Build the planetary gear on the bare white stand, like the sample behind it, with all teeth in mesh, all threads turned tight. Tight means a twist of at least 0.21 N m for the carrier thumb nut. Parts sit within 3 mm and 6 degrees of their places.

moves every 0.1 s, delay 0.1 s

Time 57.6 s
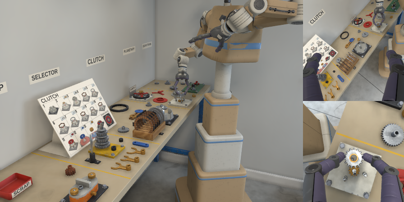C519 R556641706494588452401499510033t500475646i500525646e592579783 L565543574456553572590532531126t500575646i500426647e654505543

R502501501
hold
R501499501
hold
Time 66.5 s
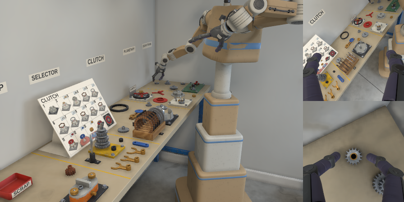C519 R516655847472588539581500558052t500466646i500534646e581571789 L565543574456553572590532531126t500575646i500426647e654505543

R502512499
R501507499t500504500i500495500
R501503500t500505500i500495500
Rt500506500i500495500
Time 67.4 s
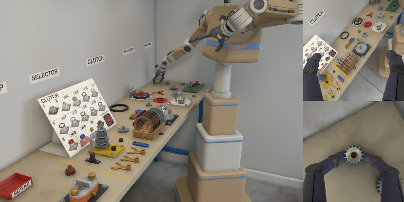C519 R516659847473588540582500557036t500474646i500527647e577570788 L565543574456553572590532531126t500575646i500426647e654505543

Rt500517494i500475491
Rt500517494i500474491
R501493500i500475491
R501486500
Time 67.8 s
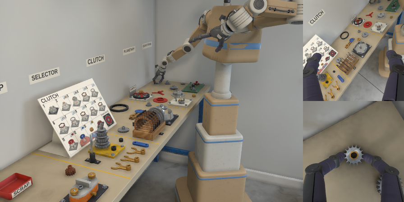C519 R516659847473588540582500557033t500476646i500525646e578571788 L565543574456553572590532531126t500575646i500426647e654505543

R502475497500498500500
R504465490500497500500e534507507
R511464475500492500500e544514498
R517469460500487500500e547519486
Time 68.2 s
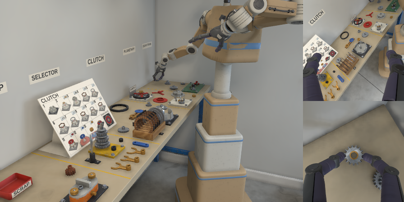C519 R517648844472588539580500560033t500476646i500525646e592575789 L565542574456554572590532530126t500575646i500426647e654505543

R522478451500485501500e546519480
R523487448500484500500e541514480
R523494446500483500500e538511480
R522496446499482500500e536507481
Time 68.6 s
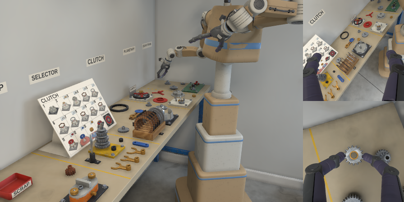C519 R526640823463587532565499576033t500476646i500525646e610582781 L565543574456553572590532531126t500575646i500426647e654505543

R522498445499482500500e535504482
R522499445499482500500e534501484
R523500444499482500500e533499485
R522501445499482500500e531496486
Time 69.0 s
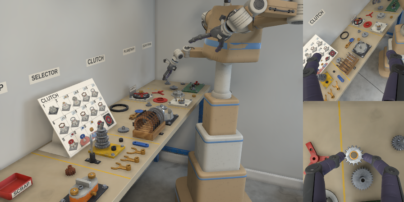C519 R535639799456587522544499590033t500476646i500525646e625582774 L565543574456553572590532531126t500575646i500426647e654505543

R521501445499482500500e531494486
R521500445500482500500e529493485
R521500445500482500500e528490489
R521500447499483500500e526490489
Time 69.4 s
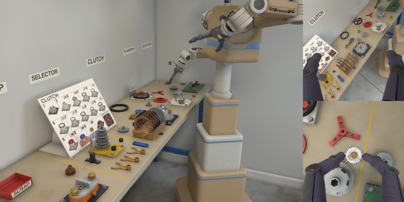C519 R544639775452587510519499598033t500476646i500525646e638579768 L566543574456553572590532531126t500575646i500426647e654505543

R522501447499483500500e524491482
R522501446499483500500
R521501446499482500500
R521502446500482500500
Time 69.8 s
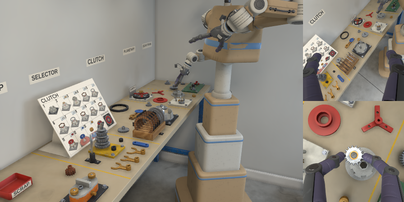C519 R553639751452587497494500600033t500476646i500525646e647576758 L566543574456553572590532531126t500575646i500426647e654505543

R521503446500482500500
R520505448500483500500
R517509456499485500500
R514512466499489500500
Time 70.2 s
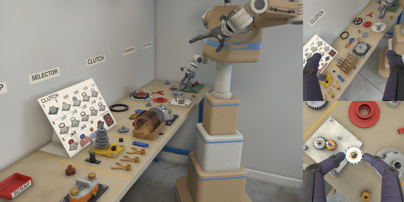C519 R560641731453587487472499596033t500476646i500525646e653573747 L566543574456553572590532531126t500575646i500426647e654505543

R508514481500493500500
R503512493
R500507499
hold
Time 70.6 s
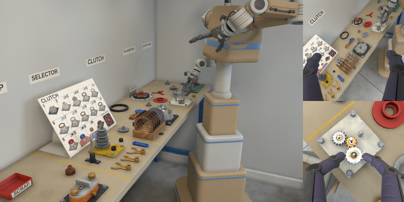C519 R564647721455587482461499592033t500476646i500525646e653573743 L566543574456553572590532531126t500575646i500426647e654505543

hold
hold
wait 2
R499500502
hold
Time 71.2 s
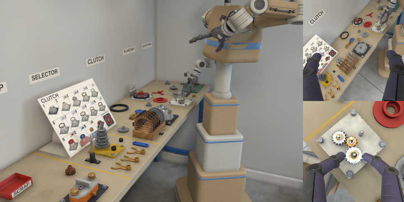C519 R564648721455587481461500592033t500476646i500525646e653573743 L566543574456553572590532531126t500575646i500426647e654505543

hold
hold
R499500501
R499501501
R499503502
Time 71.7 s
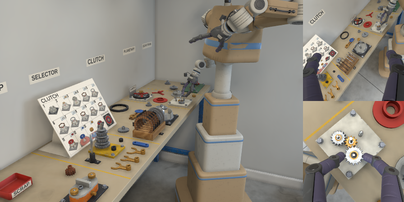C519 R564648721455587481461500592033t500476646i500525646e652573743 L566543574456553572590532531126t500575646i500426647e654505543

R499504502
R499504501
R499505501
R500505501
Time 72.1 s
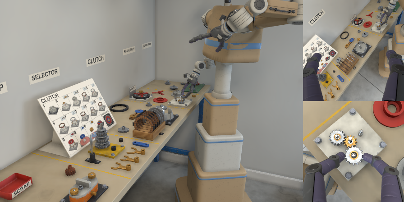C519 R563650721455587481461500592033t500476646i500525646e651574743 L566543574456553572590532531126t500575646i500426647e654505543

R500505501
R500505501
R500505501
R500504501
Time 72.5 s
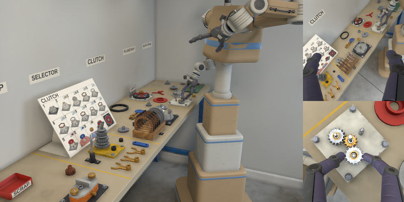C519 R563653721455587481461500592033t500476646i500525646e651575743 L566543574456553572590532531126t500575646i500426647e654505543

R500505501
R500505502
R500504502
R500503501
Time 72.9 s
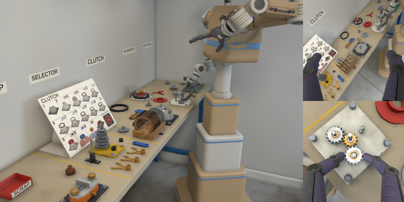C519 R563655721455587481461500592033t500476646i500525646e650575743 L566543574456553572590532531126t500575646i500426647e654505543

R500502501
R500501501
R500501501
R500501501
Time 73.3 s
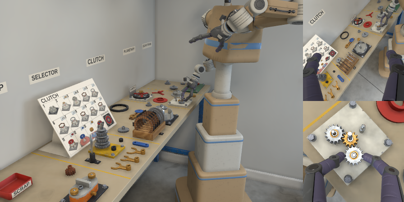C519 R563656721455587481461500592033t500476646i500525646e650575743 L566543574456553572590532531126t500575646i500426647e654505543

R500501501
hold
R500499501
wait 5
Rt500515495i500478492
Rt500507498i500490497
Rt500499500i500501500
Rt500497500i500502500
Rt500496500i500504500
Rt500497500
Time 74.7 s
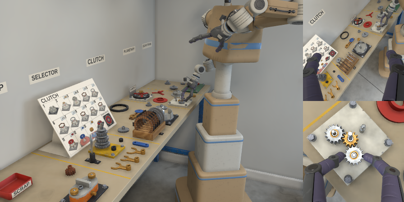C519 R563656721455587481461500592040t500472646i500529646e650575743 L566543574456553572590532531126t500575646i500426647e654505543

hold
Rt500498500
hold
R499495501
R500489502t500499500
R500479505500501500500
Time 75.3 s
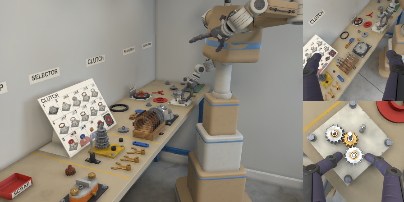C519 R563655721455587481461500592044t500470646i500530646e650575743 L566543574456553572590532531126t500575646i500426647e654505543

R500468510500504500500t500497500i500503500
R502467523500511501500t500496500i500504500
R503473539499519501500
R504481550499524501500
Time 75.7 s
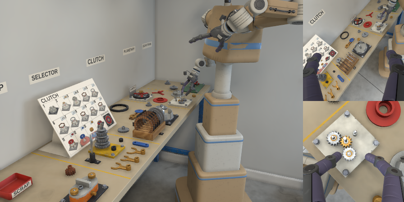C519 R564643728453587486471500596049t500467646i500533646e656570744 L566543574456553572590532531126t500575646i500426647e654505543

R504488555500526501500
R503494555500527501500
R503496555500528501500
R503497555501527501500
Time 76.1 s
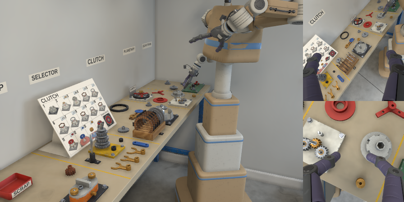C519 R566639751450587504510501599052t500466646i500534646e659567747 L566543574456553572590532531126t500575646i500426647e654505543

R504499555501526501500
R504499554501526501500
R503499554501527500500
R503500554501527500500
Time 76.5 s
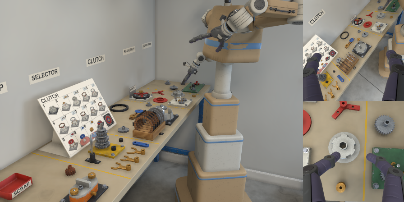C519 R567638775455586524547500588052t500466646i500534646e657569749 L566543574456553572590532531126t500575646i500426647e654505543

R503500554501526501500
R503500555501527501500e483514512
R502499557501528500500e478517513
R502500556501527500500e473519511
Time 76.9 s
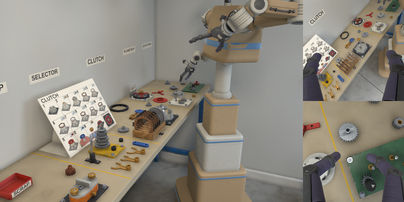C519 R569638798467585541578500563052t500466646i500534646e650575754 L566543574456553572590532531126t500575646i500426647e654505543

R503500557501527500500e470519513
R503501556501527500500e468516518
R502502556501527500500e466513525
R502504556501526500500e465509531
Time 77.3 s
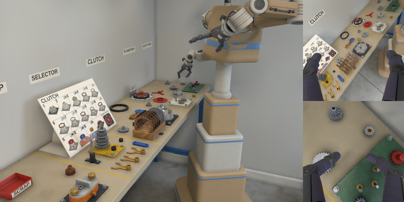C519 R571639821485585551596501527052t500466646i500534646e636582760 L566543574456553572590532531126t500575646i500426647e654505543

R502506555501526499500
R502512547501522499500
R502519537501517499500
R501520522501510500500
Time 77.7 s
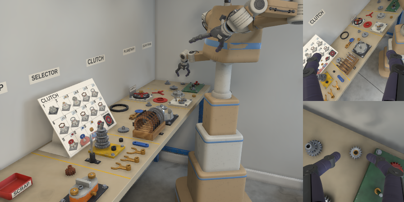C519 R572643843504584553600500493052t500466646i500534646e621584771 L566543574456553572590532531126t500575646i500426647e654505543

R500516509501504500500
R501510501
hold
hold
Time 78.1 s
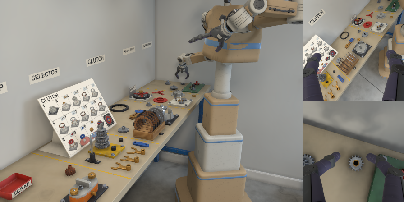C519 R572649846507584554599500486052t500466646i500534646e617585772 L565543574456553572590532531126t500575646i500426647e654505543

R500500501
hold
hold
R500501500
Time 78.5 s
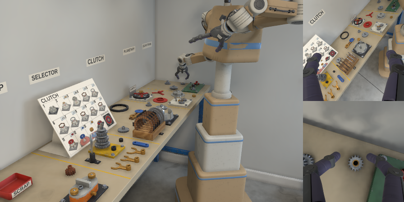C519 R572650846507584554599500486052t500466646i500534646e617585772 L566543574456553572590532531126t500575646i500426647e654505543

R501504499500499500500
R502508496500495500500
R504511493500491499500
R505514493500491499500
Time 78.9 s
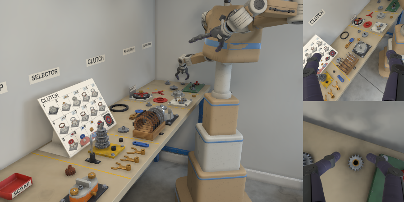C519 R573652845505584554600500491052t500466646i500534646e619585770 L565543574456553572590532531126t500575646i500426647e654505543

R504516495500494500500t500502500i500498500e505500497
R502514498t500505500i500495500
R500510500
R500505500t500505500i500495500
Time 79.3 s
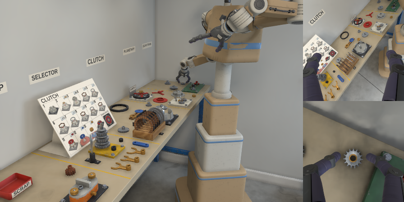C519 R574658843501584555600499498047t500468646i500532646e619585769 L566543574456553572590532531126t500575646i500426647e654505543

Rt500505500i500495500
Ri500495500
Rt500505500i500495500
Rt500501500i500499500
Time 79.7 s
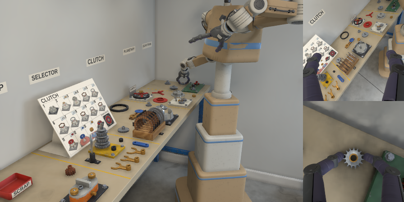C519 R574659843501584554600500498035t500474646i500526646e619585769 L566543574456553572590532531126t500575646i500426647e654505543

Rt500507498i500490497
Rt500513496i500480494
Rt500517494i500476491
Ri500477492
R500495501
R500490501t500511497i500484495
R501479500t500507499i500490498
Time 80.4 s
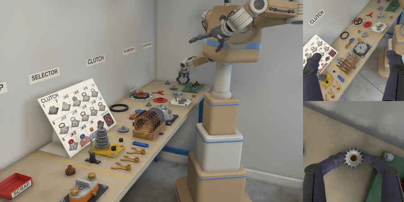C519 R574658843501584554600500498033t500475645i500525646e620585769 L566543574456553572590532531126t500575646i500426647e654505543

R501466500
R501459500t500509498i500488497
R500458500t500511497i500484496e511496503
R500467501t500512496i500482494
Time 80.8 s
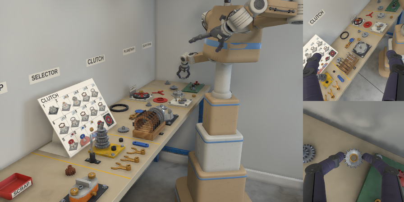C519 R574642843501584554600500498034t500475646i500525647e625584769 L566543574456553572590532531126t500575646i500426647e654505543

R499480501500499500500t500514495i500479493
R499491501t500516495i500477492
Rt500516494i500475491
hold
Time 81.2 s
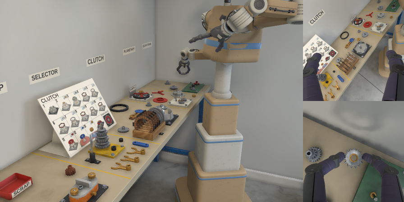C519 R573637843501584554600500499033t500475646i500525646e625584769 L566543574456553572590532531126t500575646i500426647e654505543

hold
Ri500476491
hold
R501499500
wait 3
B501504506
B504512519
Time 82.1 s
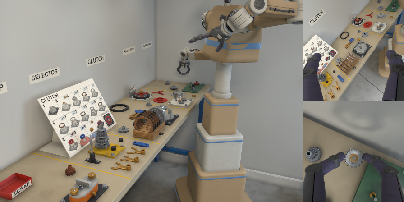C519 R573637843501584554600500499033t500476645i500525646e625584768 L566543574456553572590532531126t500575646i500426647e655505542

B508522536
B511532550
B513539561
B514542566
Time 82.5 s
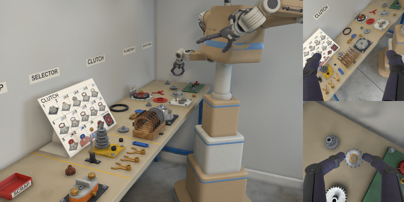C519 R552637826494584554599500511033t500476645i500525646e610584756 L576542558448554567585532541126t500575646i500426647e670505536

R500499500 B514544569
B513540562
B511535554
B509525541
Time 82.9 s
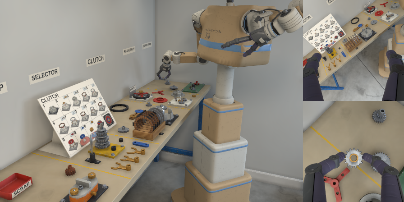C519 R524637796485584553596500528033t500476645i500525646e596584740 L593543535438553557577532555126t500575646i500426647e687505531

B505514523
hold
hold
hold
